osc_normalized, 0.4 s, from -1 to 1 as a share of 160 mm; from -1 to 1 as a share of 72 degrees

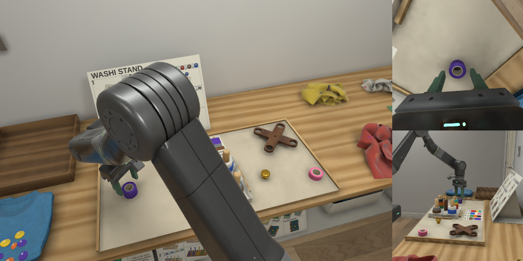R 553 284 67, 0 0 -100, -71 71 0, 60. Base. Camera 19 176 741, 72 -16 -68, -25 -97 -3

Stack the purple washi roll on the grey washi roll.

[-0.003, -0.006, -0.050, 0.000, 0.000, 0.000, -0.09, 0.000, 0.000, 0.000]
